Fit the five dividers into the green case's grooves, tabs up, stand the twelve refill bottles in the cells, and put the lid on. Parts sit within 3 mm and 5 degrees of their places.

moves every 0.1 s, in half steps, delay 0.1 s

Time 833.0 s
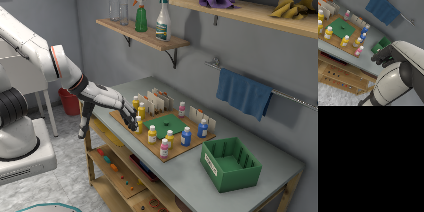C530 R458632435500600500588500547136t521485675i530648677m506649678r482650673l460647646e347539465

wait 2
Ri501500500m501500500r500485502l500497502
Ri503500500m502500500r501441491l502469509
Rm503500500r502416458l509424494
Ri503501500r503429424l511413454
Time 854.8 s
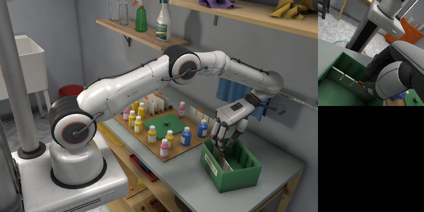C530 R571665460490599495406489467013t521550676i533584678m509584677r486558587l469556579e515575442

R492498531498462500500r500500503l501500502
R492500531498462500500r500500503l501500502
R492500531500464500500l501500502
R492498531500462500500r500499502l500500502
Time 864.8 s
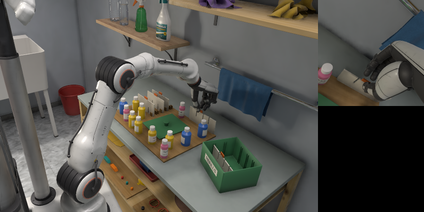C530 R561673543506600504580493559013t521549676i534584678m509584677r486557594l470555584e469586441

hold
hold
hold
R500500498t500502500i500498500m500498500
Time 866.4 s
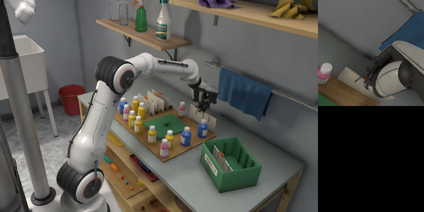C530 R562668542506600505580492559000t521557676i534577678m509577677r486557589l470557579e467585439

R520438424500510500500r500501496l500501497
R524442408500512500500i498492497r500501496l500501497
R524444408500512500500
R524448406500512502500r500501496l500501497
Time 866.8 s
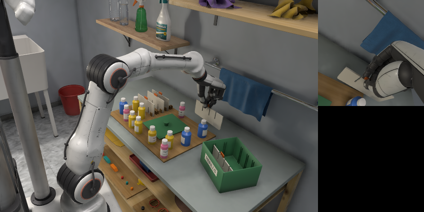C530 R566657527507600505584491553000t521557676i533577678m509577677r486557584l470558576e464581431

R527450403498514502500
R527460401498514500500
R527472399498514500500r499502498l500501498
R528484395498516502500
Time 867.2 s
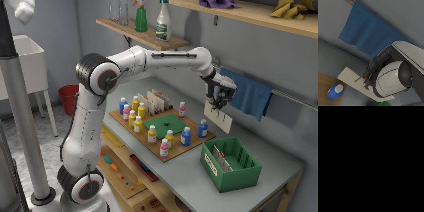C530 R573647503507600505590491543000t521557676i533577678m509577677r486559581l469559573e457577420

R528492395498518502500
R528496395498518500500r500502499
R530498393498516500500
R530504393498514500500
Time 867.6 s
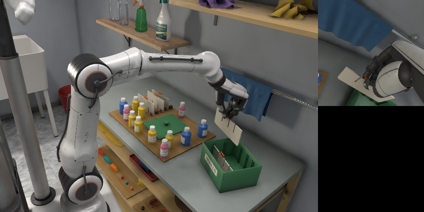C530 R579646480507600504595492532000t521557676i533577678m509577677r486561579l469560572e454576414

R528508397498512500500
R521510416498508500500
R515506444498504500500
R508502471
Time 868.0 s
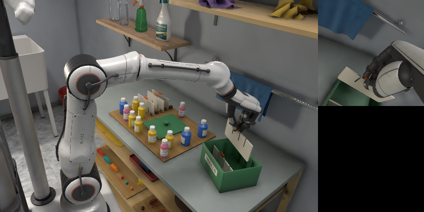C530 R584648463507600504596492526000t521557676i533577678m509577677r486561579l469560572e452576412

R501500490
hold
hold
hold
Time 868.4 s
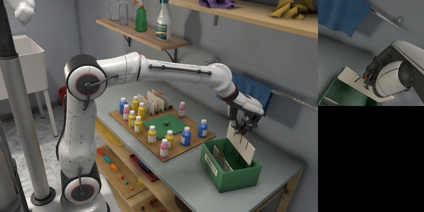C530 R584648461507600503596492526000t521557676i533577678m509577677r486561579l469560572e452576412

hold
hold
R498498500
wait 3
R498504500496500497500
R496512499494500497500
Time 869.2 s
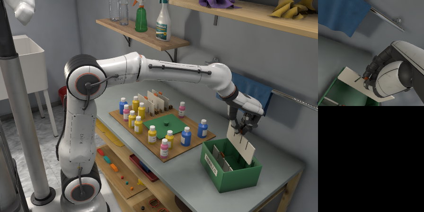C530 R584649462507600502596492526000t521557676i533577678m509577677r486561579l469560572e452576412

R496522501
R496528499
R498532498
R498530498
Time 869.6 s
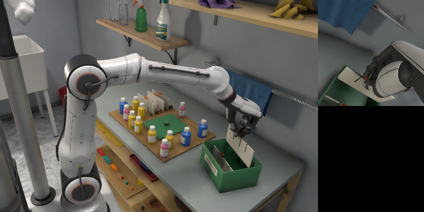C530 R584654462508600500596492526000t521557676i533577678m509577677r486561579l469560572e453576412

R498534498
R498538498
R498554498
R500564498
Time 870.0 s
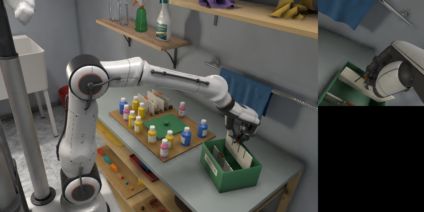C530 R584662461508600500596492526000t521557676i533577678m509577677r486561579l469560572e454576413

R498560498
R499548496
R499536496500500498500
R498526498
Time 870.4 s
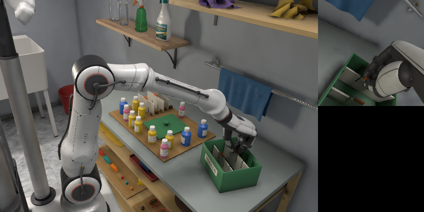C530 R584675461508600500596492526000t522557676i533577678m509577677r486561579l469560572e458577414

R498512498
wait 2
R498502498t501508498i499496499m499496498
R499500496t500501500i500499500m500499500
R501498496t500499500i500501500m500501500
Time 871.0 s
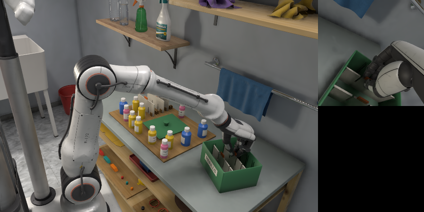C530 R584677461509600500596491526000t521556676i533577678m509577677r486561579l469560572e458577414

R500494498t500498500i500502500m500502500
R498488498t500498499i500502499m500502499
R498478498t500498500i500503500m500503500
R498458498t500497500i500503500m500503500
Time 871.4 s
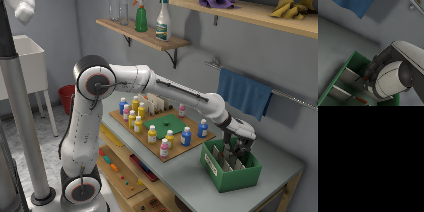C530 R584675461509600500596492526005t522554676i533580677m509580677r486561579l469560572e457577414

R495442505t500497500i500503500m500503500r500498505l501498505
R474450531500498500500t500497500i500502500m500502500l500498504
R450472558500494502500i500502500r500497510l501497508
R434488574500492500500t500498501m500501501l500499505
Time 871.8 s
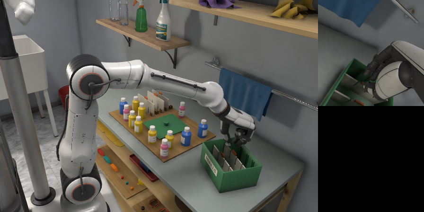C530 R580666465509600500596491527011t521551676i533583678m509583677r486559584l469558576e454576413

R429496579500492500500r500500505l500500504
R427502583500492502500r500500503l500500502
R426502585502492502500r500500503l501500502
R426502585502490502500l501500502
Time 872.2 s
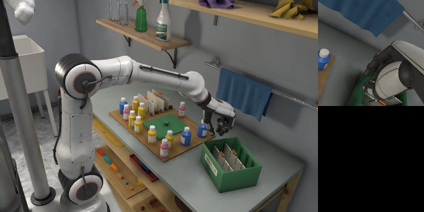C530 R565665483509600500594491532013t521549677i533584678m509584678r486558591l469557581e448575412

R427500583502490502500r500499502l501500502
R429500581502492502500
R429502581502492502500l500499501
R427502583502490502500l500499501
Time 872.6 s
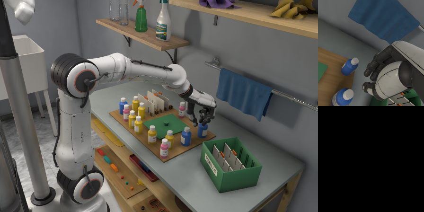C530 R548665504509600501592491539013t521549677i533584678m509584678r486557594l470556584e446575413

R429500581502490502500
R429500581502492502500
R429500583502492502500
R429500581502492502500
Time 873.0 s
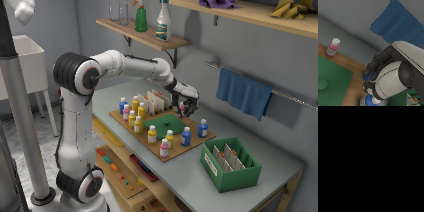C530 R534666520509600502590491543013t521549677i533584678m509584678r486557594l469556584e446576416

R429500581502492502500
R429502583502490502500
R429502581502490502500
R429500581502492502500
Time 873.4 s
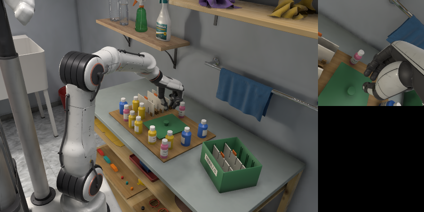C530 R517666541509600502586491550013t521549677i533584678m509584678r486557594l469556584e448577426

R429498579502492502500
R431498580502490502500
R429500583502490502500
R431500582502492502500
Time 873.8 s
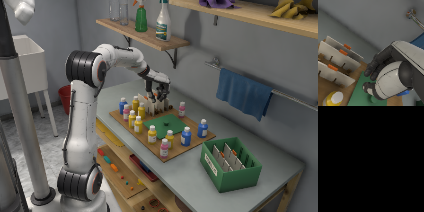C530 R501666559508600503583492555013t521549677i533584678m509584678r486557594l469556584e448580437

R433500578504492501500
R446498561504492501500
R460498541
R481496520
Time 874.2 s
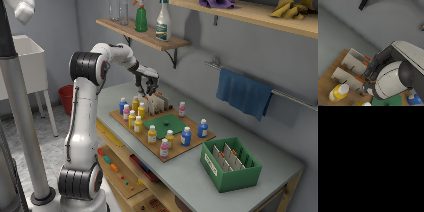C530 R489666573507600504581492558013t521549677i533584678m509584678r486557594l469556584e446584447

R495498505
hold
hold
R501498496
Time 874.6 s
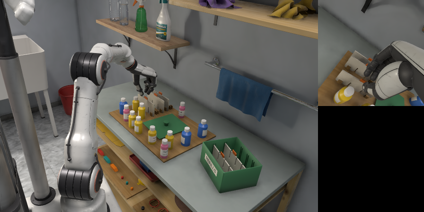C530 R488666575507600504581492558013t521549677i533584678m509584678r486557594l469556584e446585447

hold
R504508499
R512524504
R511536506
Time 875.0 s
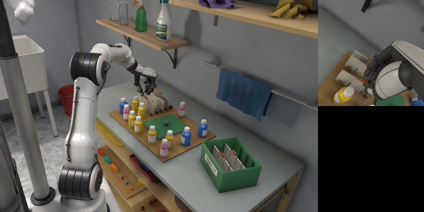C530 R489668575507600505581492558013t521549677i533584678m509584678r486557594l469556584e446585447

R506536503
R500524498500498500500
R501510496
R500500498
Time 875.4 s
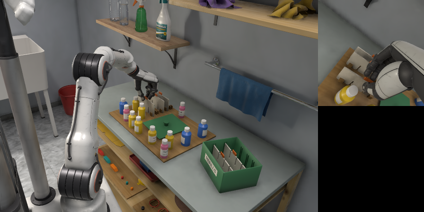C530 R490675575507600504580492559013t521549677i533584678m509584678r486557594l469556584e447586450

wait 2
Rt500506500i500496501m500495500
R498498498500502500500
Rt500506500i500495500m500494500
R500498498t500506500i500493500m500494500
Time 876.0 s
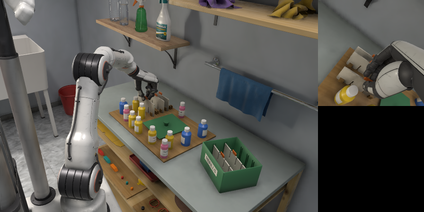C530 R490675575507600504581492558005t521554677i533580679m509579678r486557594l469556584e447586450

Rt500505500i500493500m500494500
Rt500507497i499497498m499497498r500500499l501500499
Rt501514494i498495497m499495496r500500496l501501496
Rt502521492i498493496m499493495
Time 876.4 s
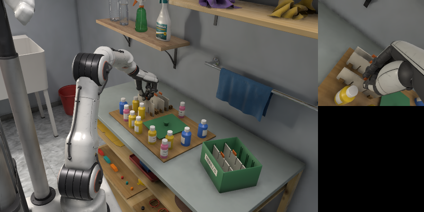C530 R490675575507600504581492558000t521555677i533576679m509577678r486557593l470556584e447586450

R500492498t502518493r500500496l501501496
R500482498502498500500t502518494i499491497m499491496r500500496l501501497
R501462496r500500496l501501497
R506444489500498500500r500501496l500501497
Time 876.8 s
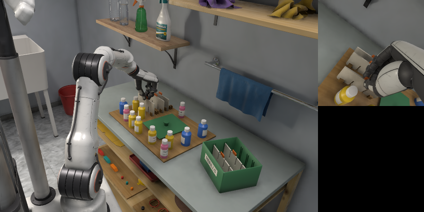C530 R490673575507600505580492559000t521557676i534577678m509577678r486557588l470557579e447585449

R525436465500490500500r500501496l500501497
R546438440500482500500
R558440427500478500500r500501496l500501497
R558442425500478500500
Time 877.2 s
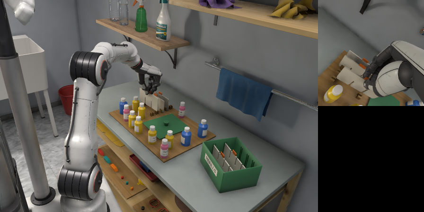C530 R495662569507600505576492565000t521557676i534576678m508577678r486558584l470558575e448582441

R556448425500478502500
R559450423500476502500r499502498l500500499
R563458420500476500500
R565468418500476500500
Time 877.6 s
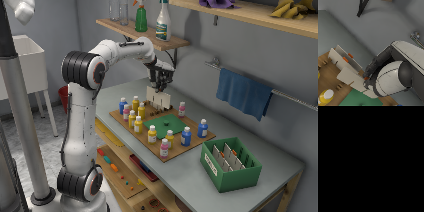C530 R508650553505600506563492577000t521557676i534576678m508577678r486558581l469559573e448577425

R566480416500474500500r499502499
R566488414500472500500
R566496412498472500500
R566498416498472500500
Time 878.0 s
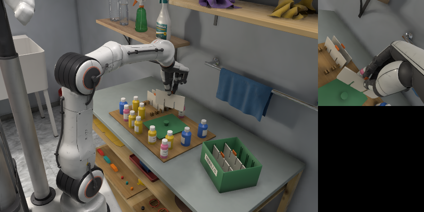C530 R522646535504600507546492588000t521557676i534576678m508577678r485561580l469559573e447576416

R568498414498472502500
R568498414498472502500
R568500414498472502500
R566502414498472502500
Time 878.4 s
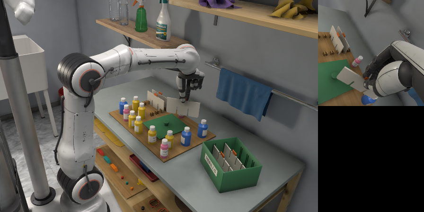C530 R538645514502600508524492597000t521557676i534576678m508577678r485561579l469559573e452576415

R566500416498472500500
R566500414498472502500
R564502416498472502500
R566504414496472501500
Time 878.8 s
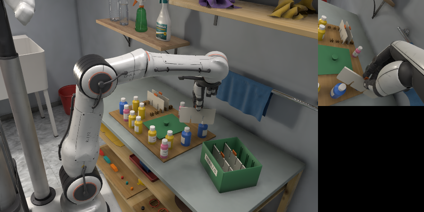C530 R552645496501600509503491600000t521557676i534576678m508577678r485561579l469559573e463578417

R566502416496472501500
R566502414496472501500
R564508416496476501500
R561512419496480503500
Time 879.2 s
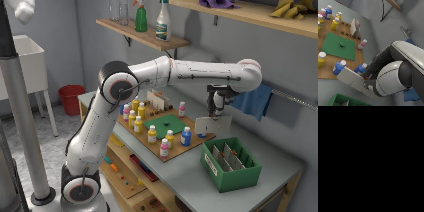C530 R567645478500600509483491598000t521557676i534576678m508577678r485561579l469559573e479584416

R549512434496486503500
R532510456
R515506478
Ri497491496
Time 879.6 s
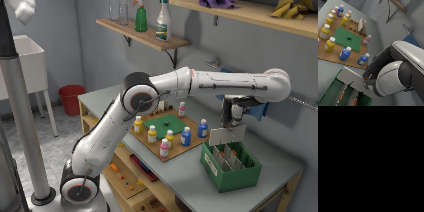C530 R576647466498600509475491596000t521557676i534576678m508577678r485561579l469559573e488589415

R498500500
hold
R496500499
R494510499500500498500
